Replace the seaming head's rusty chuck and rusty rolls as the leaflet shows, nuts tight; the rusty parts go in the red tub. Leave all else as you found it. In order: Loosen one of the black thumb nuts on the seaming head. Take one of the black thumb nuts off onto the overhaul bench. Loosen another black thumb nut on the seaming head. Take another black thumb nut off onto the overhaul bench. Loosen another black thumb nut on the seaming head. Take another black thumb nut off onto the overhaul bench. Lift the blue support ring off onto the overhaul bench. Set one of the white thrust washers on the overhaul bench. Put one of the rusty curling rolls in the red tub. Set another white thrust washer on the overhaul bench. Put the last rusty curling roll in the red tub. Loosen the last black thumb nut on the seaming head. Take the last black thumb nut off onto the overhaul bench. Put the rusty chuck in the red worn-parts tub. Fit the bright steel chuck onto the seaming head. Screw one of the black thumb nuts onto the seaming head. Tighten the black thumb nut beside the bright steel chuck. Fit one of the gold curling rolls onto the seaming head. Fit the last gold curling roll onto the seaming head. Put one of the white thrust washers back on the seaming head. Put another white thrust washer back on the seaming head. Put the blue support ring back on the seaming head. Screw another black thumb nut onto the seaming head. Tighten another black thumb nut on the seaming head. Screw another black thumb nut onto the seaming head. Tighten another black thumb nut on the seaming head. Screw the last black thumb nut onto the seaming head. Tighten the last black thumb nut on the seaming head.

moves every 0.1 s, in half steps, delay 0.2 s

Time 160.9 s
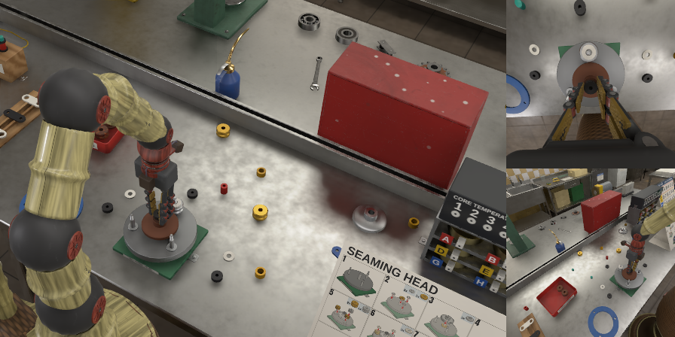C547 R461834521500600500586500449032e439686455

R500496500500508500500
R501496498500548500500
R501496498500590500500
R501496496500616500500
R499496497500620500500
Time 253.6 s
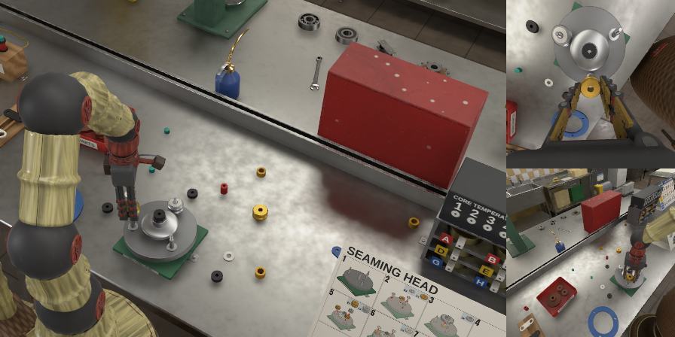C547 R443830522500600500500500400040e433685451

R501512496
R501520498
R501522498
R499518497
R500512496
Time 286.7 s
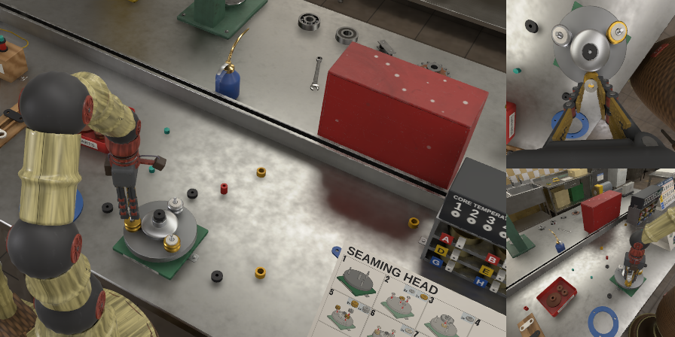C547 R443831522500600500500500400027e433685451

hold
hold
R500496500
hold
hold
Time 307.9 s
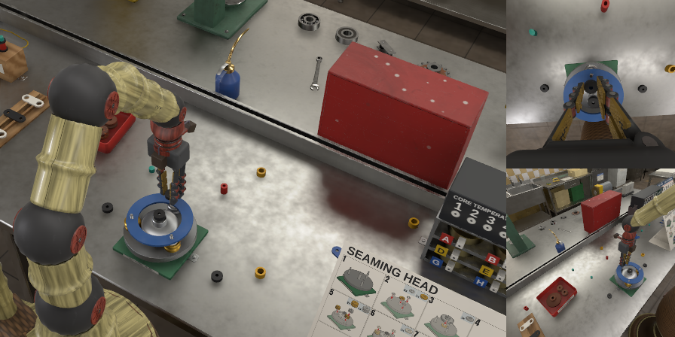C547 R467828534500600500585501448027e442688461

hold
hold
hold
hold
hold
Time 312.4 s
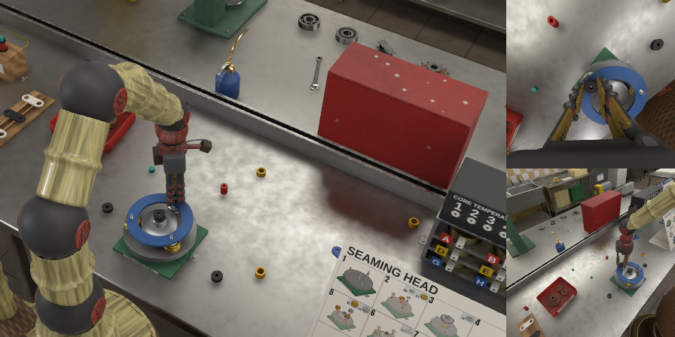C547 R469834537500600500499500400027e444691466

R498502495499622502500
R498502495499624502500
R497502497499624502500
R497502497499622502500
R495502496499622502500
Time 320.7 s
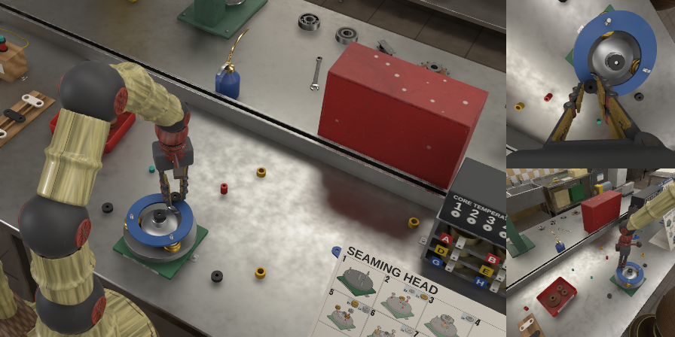C547 R470834537500600501400500491027e444691467

R496496494499622502500
R496496494499622502500
R496496494499622502500
R495496496499622502500
R495496496501620503500
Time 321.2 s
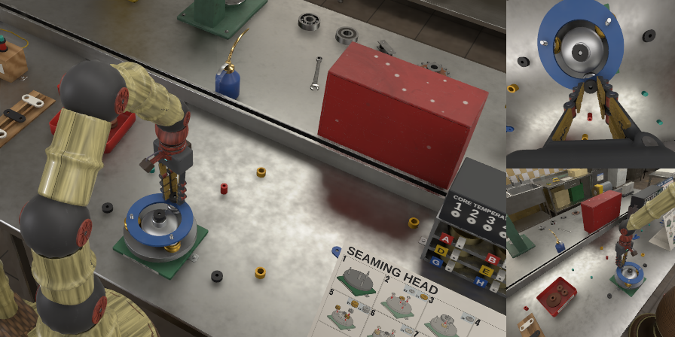C547 R470834537501600500434500575027e444691467

R495496496501620503500
R495496496501622503500
R494496498501622503500
R494496498501622503500
R494496498502622501500
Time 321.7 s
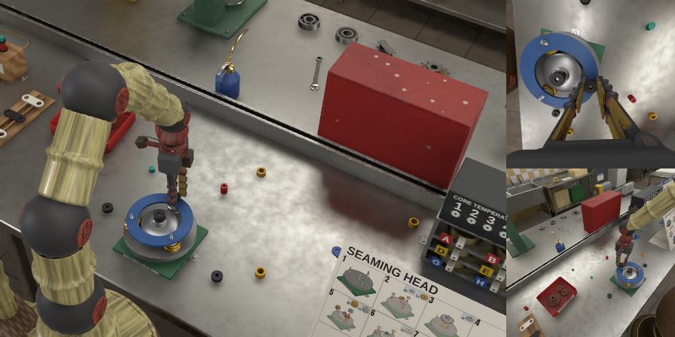C547 R470834537501600500542500591027e444691467

R496496499502622501500
R496496500502620501500
R496496500502620501500
R497496501502596501500
R498496499502552501500
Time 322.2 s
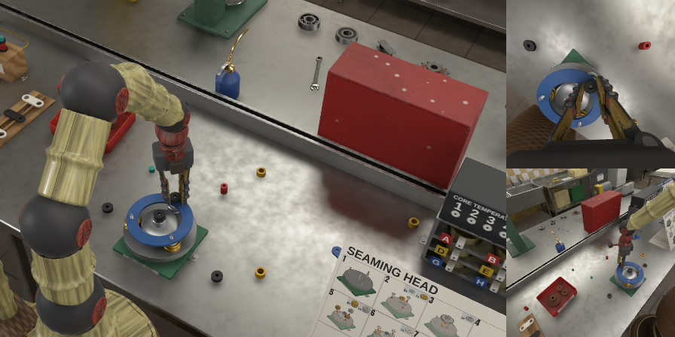C547 R470834536500600500600500510027e444691467

R498496499502516501500
hold
hold
R498496499502500501511
hold
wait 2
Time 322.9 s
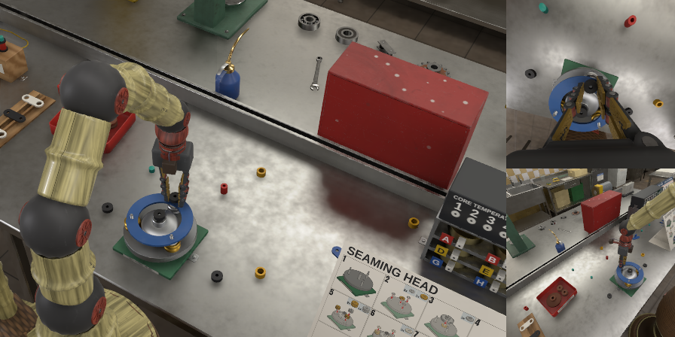C547 R469834536500600500599500486027e444691467

hold
hold
hold
hold
R501496498500474500500
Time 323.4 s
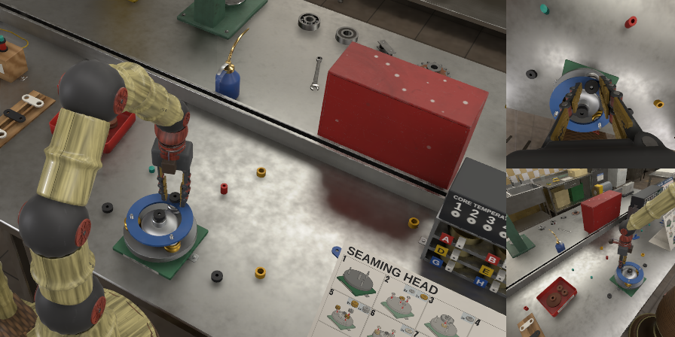C547 R469834537500600500599500486038e444691467

R499496497500430500500
R499496497500394500500
R499496497500380500500
R501496498500378500500
R501498496502378501500
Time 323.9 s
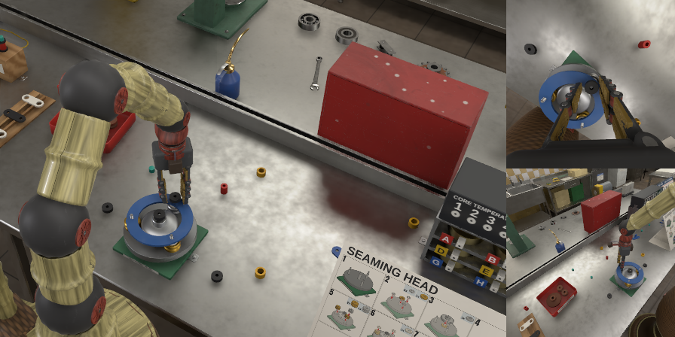C547 R469834537500600500589500546038e444691467

R501498496502380501500
R500496496502380501500
R499496497500380500500
R499496497500378500500
R501498498501378498500
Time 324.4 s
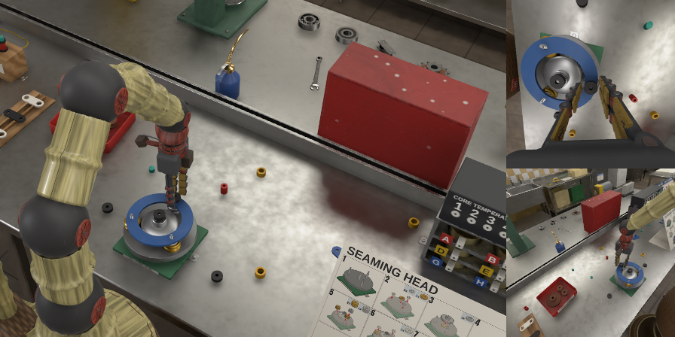C547 R469834537500600500505500600038e444691467

R501496496502380501500
R500496496500380500500
R501496498500380500500
R501498498501378498500
R499498497502378501500
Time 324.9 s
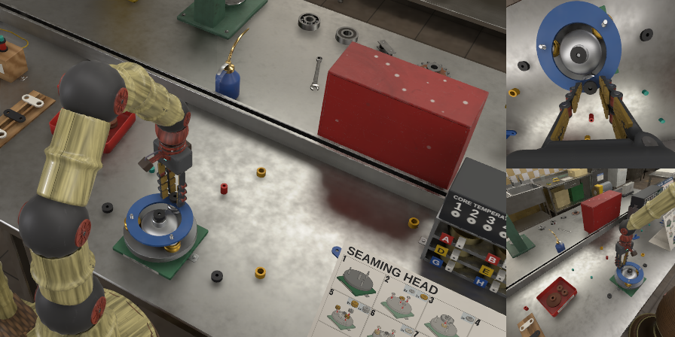C547 R469834537500600500422500563038e444691467

R500496496502378501500
R501496496500380500500
R501496496501380498500
R499498497500380500500
R499496497500378500500
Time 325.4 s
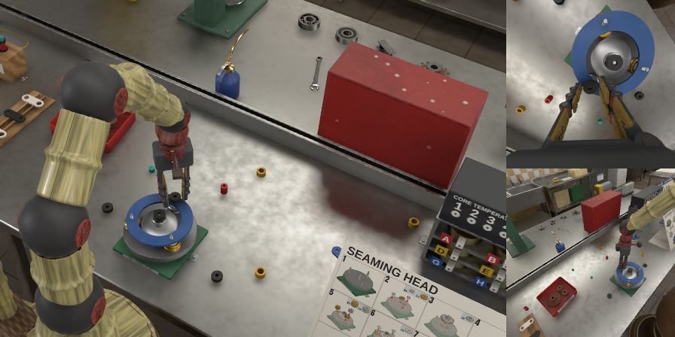C547 R469834537500600500411500454038e444691467

R501496498500378500500
R501496498502378501500
R500498496502380501500
R500498496502404501500
R499496497501448498500
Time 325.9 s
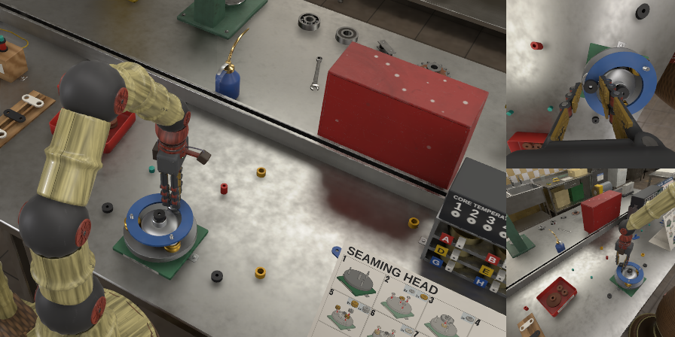C547 R469834537500600500495500400038e444691467

hold
R499496497500500500500
hold
hold
R501496496500500500482
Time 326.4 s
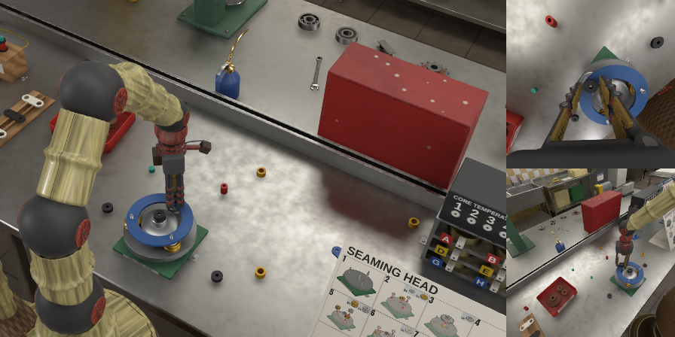C547 R469834537500600500518500402038e444691467

hold
hold
R499498497
hold
hold
hold
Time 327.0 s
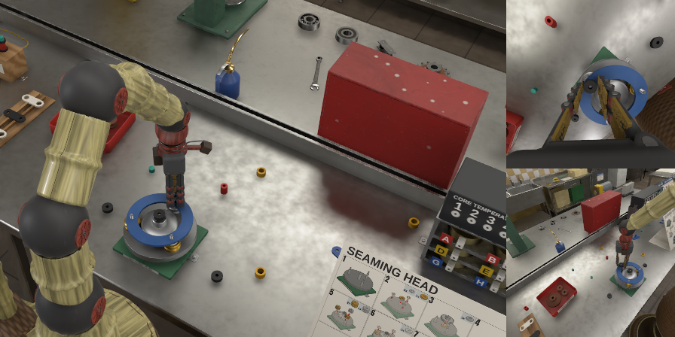C547 R469834537500600500518500402029e444691467

hold
R499498497500508500500
R499498497500546500500
R499498497500590500500
R500498496500616500500
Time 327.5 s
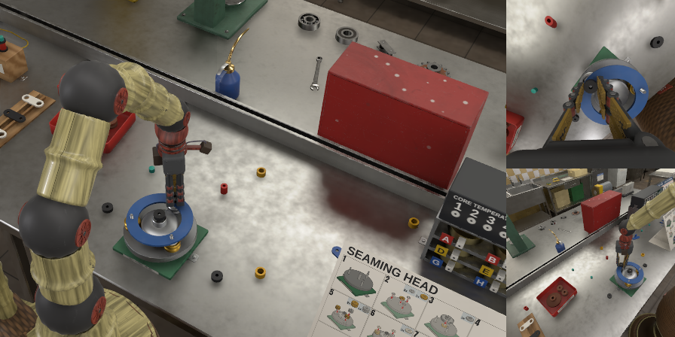C547 R469834537500600500514500401028e444691467

R500498496500620500500
R500498496500620500500
R500498496500622500500
R500498496500622500500
R498496495499622502500
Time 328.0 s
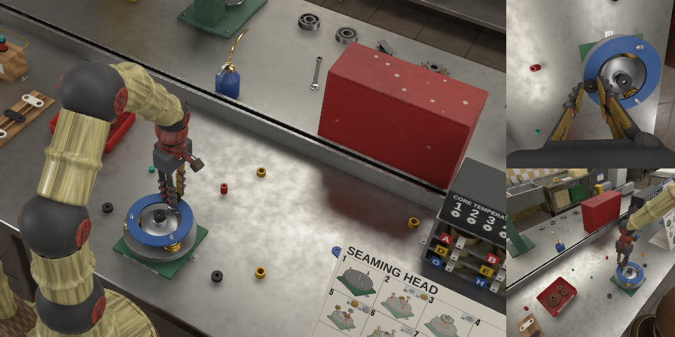C547 R469834537500600500425500434028e444691467

R498496495499620502500
R498496495499620502500
R496496494499622502500
R496496494499622502500
R496496494499622502500
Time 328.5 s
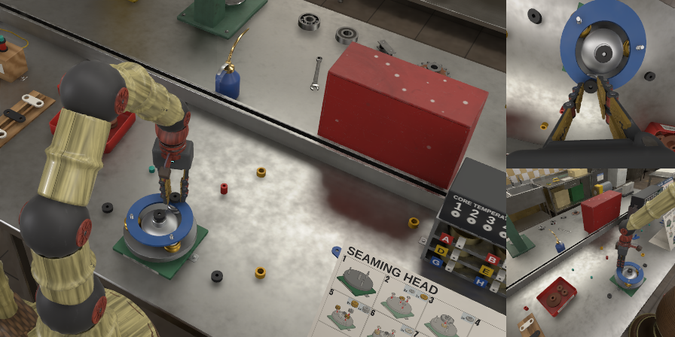C547 R470834537500600500405500532028e444691467

R495496496499620502500
R495496496499622502500
R496496499499622502500
R496496499499622502500
R496496499500620500500
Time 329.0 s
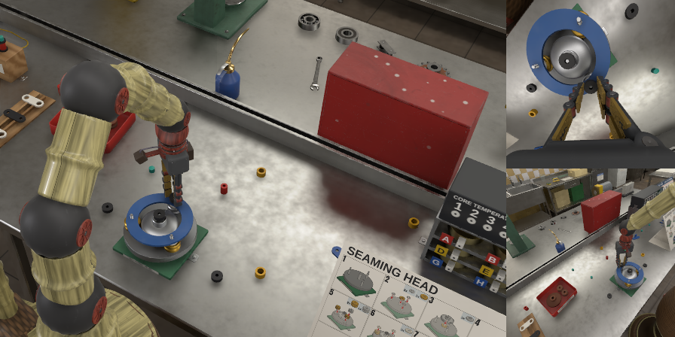C547 R470834537500600500470500595027e444691467

R496496499500620500500
R496496499502622501500
R496496499501622503500
R498496499501622503500
R498496499502620501500
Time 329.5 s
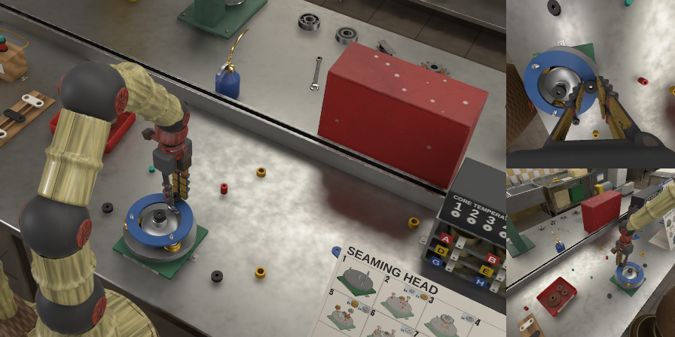C547 R470834537501600500575500566027e444691467

R498496499500614500500
R498496499500574500500
R499496497502532501500
hold
hold
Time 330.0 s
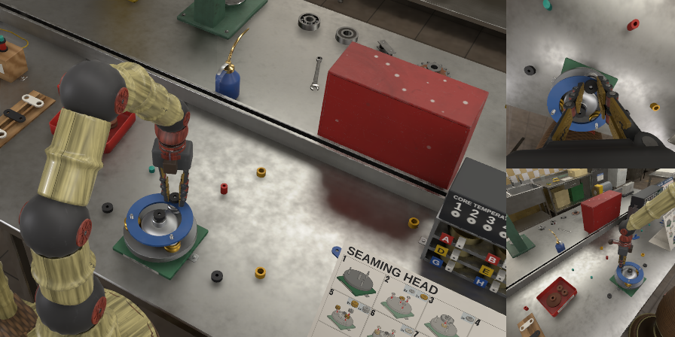C547 R469834537500600500599500487027e444691467

R499496497500500500510
hold
hold
hold
hold
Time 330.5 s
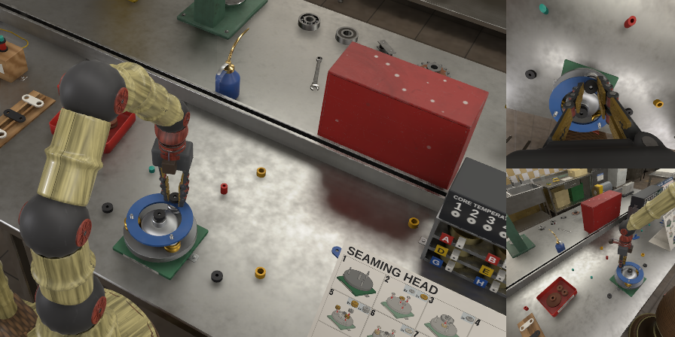C547 R469834537500600500599500486030e444691467

R501496498
R501496498500492500500
R501496498500452500500
R499496497500410500500
R499496497502384501500
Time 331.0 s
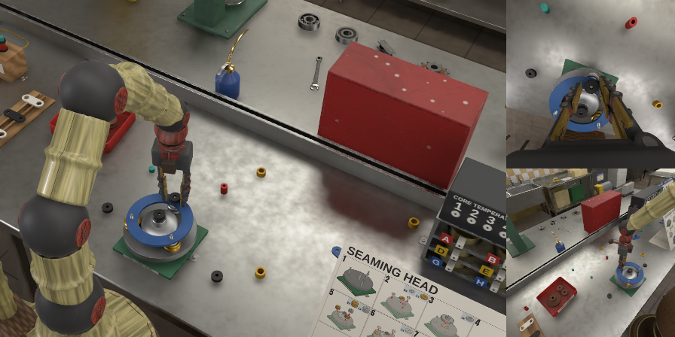C547 R469834537500600500600500498038e444691467

R500496496502380501500
R501498496500378500500
R501498496500378500500
R501498498500380500500
R501496498500380500500
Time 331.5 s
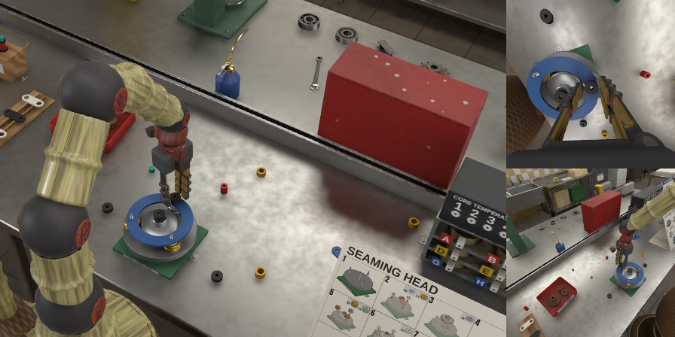C547 R469834537500600500562500578038e444691467

R499496497500378500500
R500496496500378500500
R500496496502380501500
R501496496502380501500
R501496498500380500500
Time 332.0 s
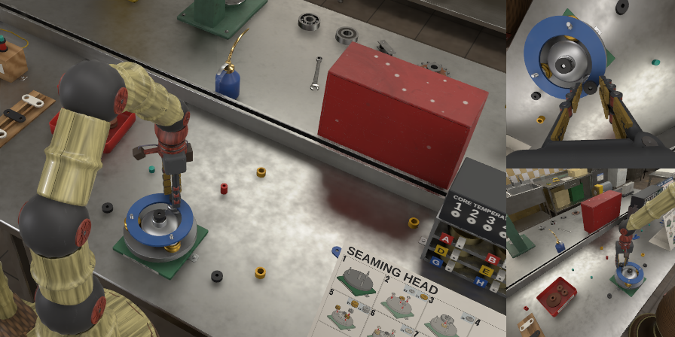C547 R469834537500600500464500593038e444691467

R501498498500378500500
R499498497500378500500
R500498496502380501500
R500496496503380499500
R501496496501378498500
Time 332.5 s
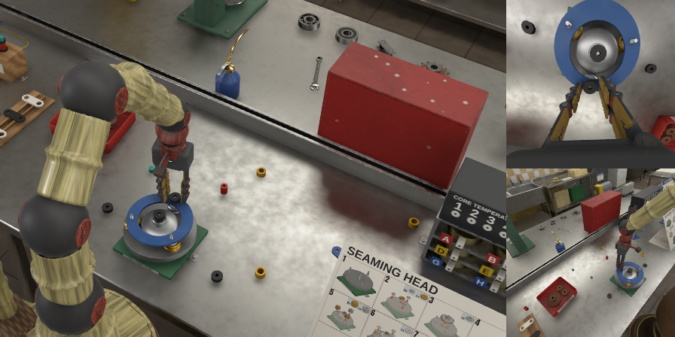C547 R469834537500600500400500505038e444691467

R501496498501378498500
R500496500500380500500
R499496497500380500500
R500496496500386500500
R500498496502424501500
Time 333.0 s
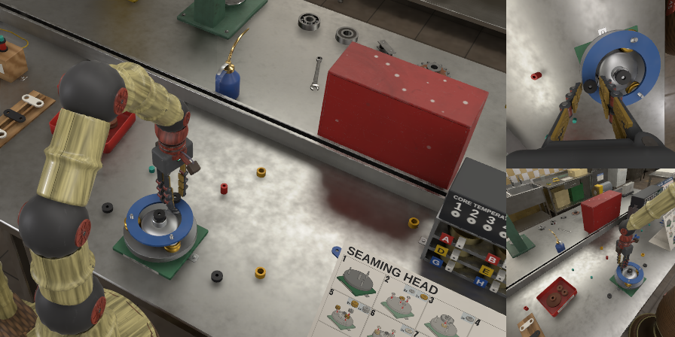C547 R469834537500600500446500416038e444691467

hold
hold
hold
R499496497500500500482
hold
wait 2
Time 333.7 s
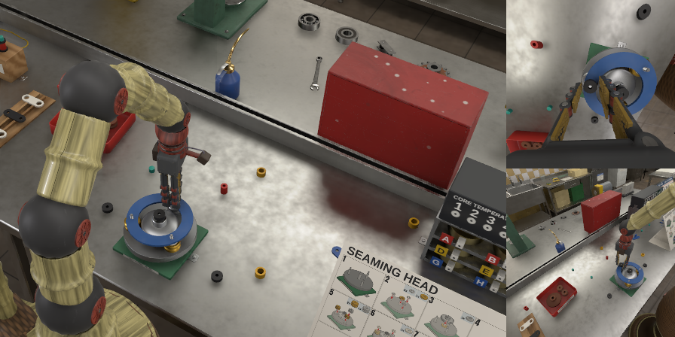C547 R469834537500600500477500403038e444691467

hold
hold
hold
hold
hold
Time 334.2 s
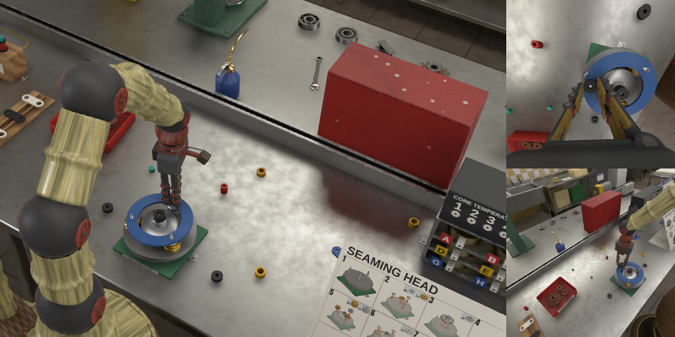C547 R469834537500600500476500403029e444691467

hold
R501496496500526500500
R501496496500570500500
R501496496500606500500
R500496496498620499500
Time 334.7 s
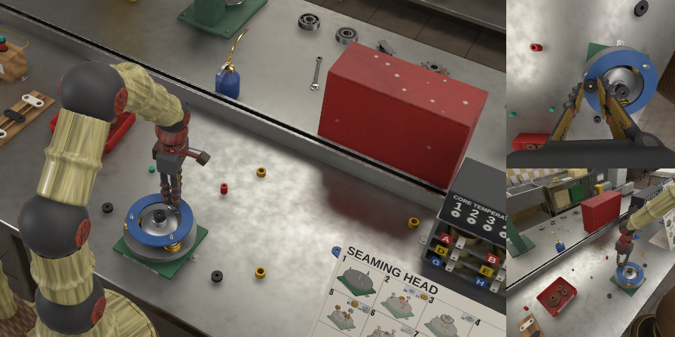C547 R469834537500600501466500406028e444691467

R500496496497622501500
R500496496499622502500
R498496493499622502500
R498496493499622502500
R498496493499622502500
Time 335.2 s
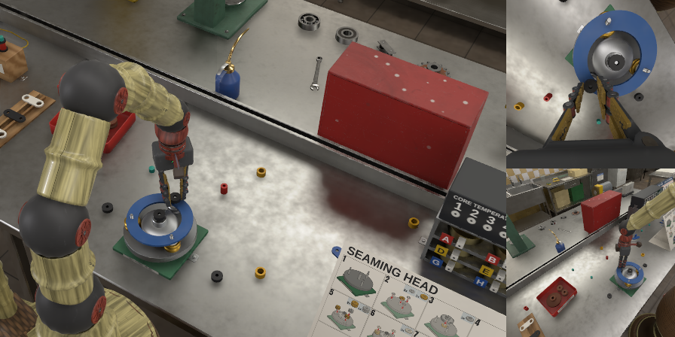C547 R469834537500600501402500480028e444691466

R496496494499622502500
R496496494499622502500
R496496494499622502500
R496496494499622502500
R495496496501622503500
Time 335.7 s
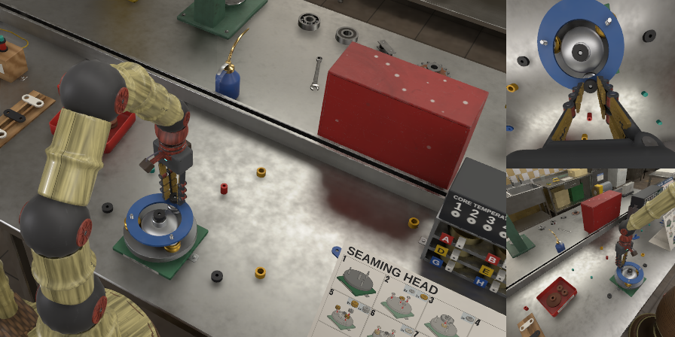C547 R470834537501600500442501581028e444691467

R495496496501624503500
R495496496501624503500
R494496498501622503500
R499496497501622503500
R499496497502624501500
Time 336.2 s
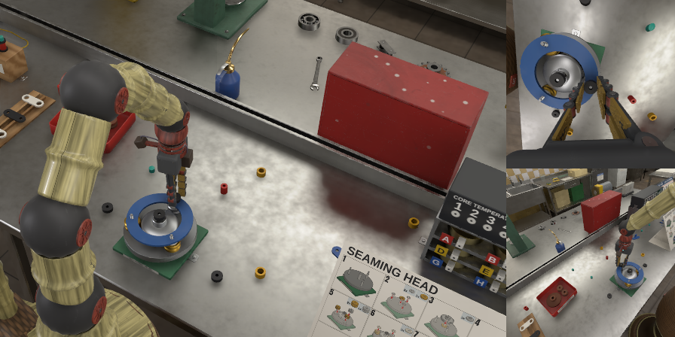C547 R469834537501600500541500591027e444691467

R498496495500626500500
R498496495500626500500
R498496495499626502500
R498494495499602502500
R500490496499556502500
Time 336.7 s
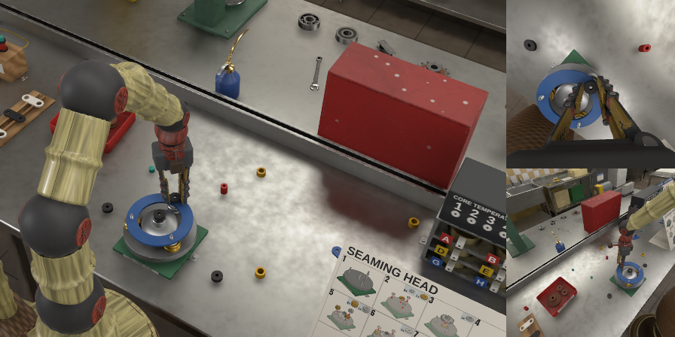C547 R469834537501600500598499522028e444691467

R498488495
hold
hold
R497488492500504500519
hold
hold
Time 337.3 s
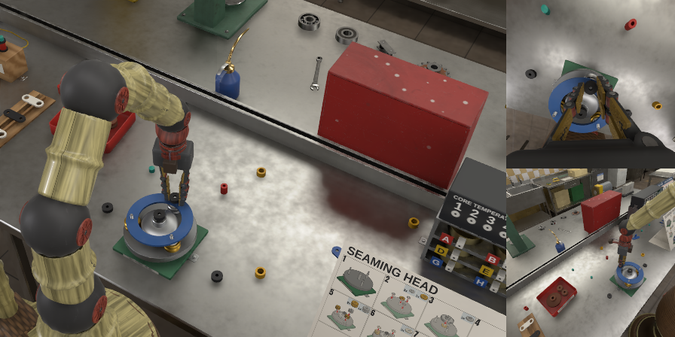C547 R470834537500600501599500488027e444691466

hold
hold
hold
hold
R502498501
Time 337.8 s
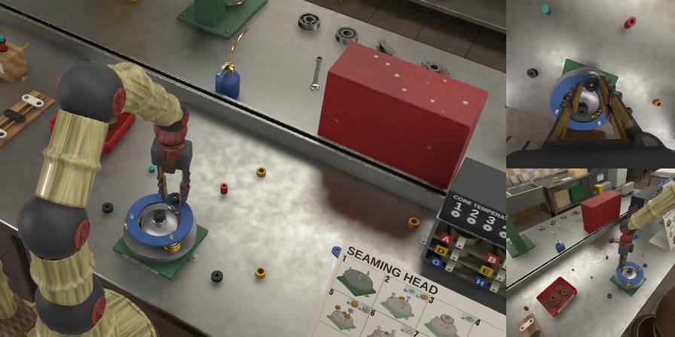C547 R469833536500600501599500487045e444691466

R501484498500494500500
R500464496500486500500
R509452482500464500500
R524458462500434500500
R538474437500410500500
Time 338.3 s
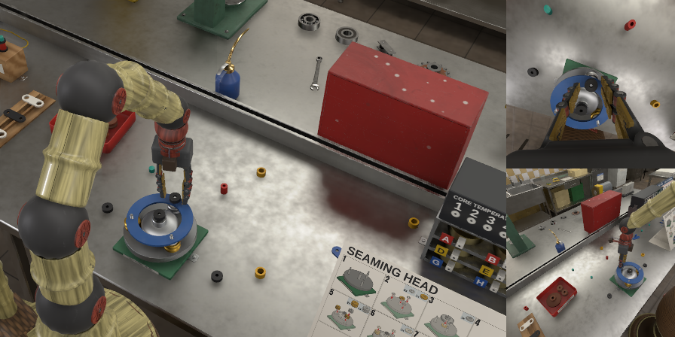C547 R469831537500600500600500490046e444690464

R549488425500400500500
R553494415500396500500
R554498412500394500500
R554496412499394497500
R554498412499396497500
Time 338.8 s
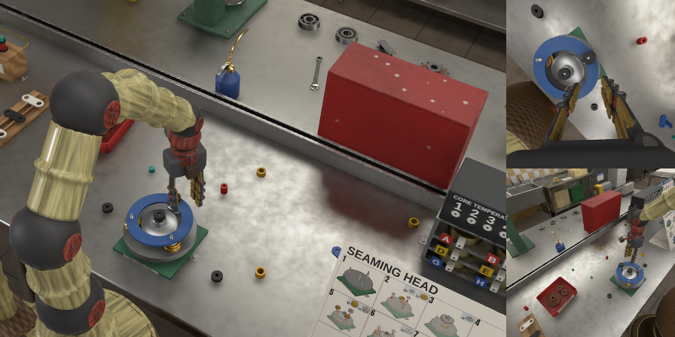C547 R480825520499600501575500566046e444685451

R555498414499396497500
R555500414499394497500
R547512424499394497500
R537530439499394497500
R522556459498396499500
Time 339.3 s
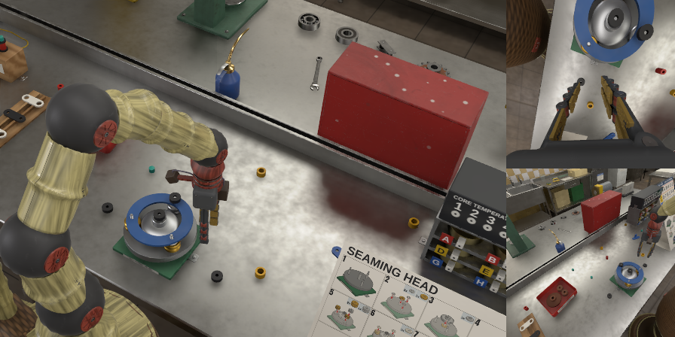C547 R494825500500600501494499600046e445684442

R512578481499396497500
R502586494499402497500
R499580497499412497500
R497562497501436498500
R497544497501464498500
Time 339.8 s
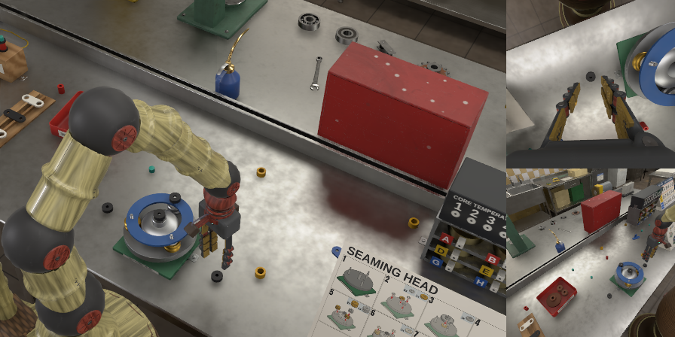C547 R498840493499600500424499565046e453689448

R499526497
hold
hold
hold
hold
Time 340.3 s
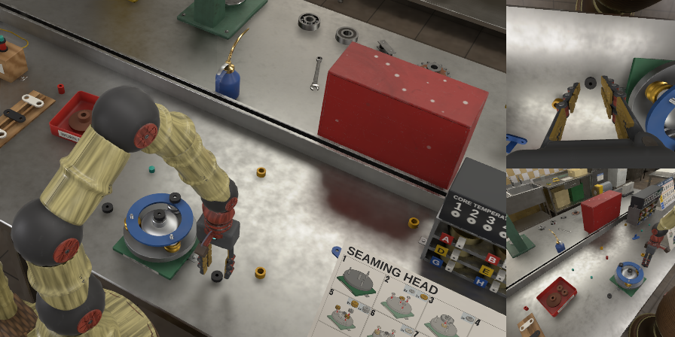C547 R498851493500600500408500539046e459693454

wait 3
R500508500
R502518501
R500524500
R500522500
R499522497
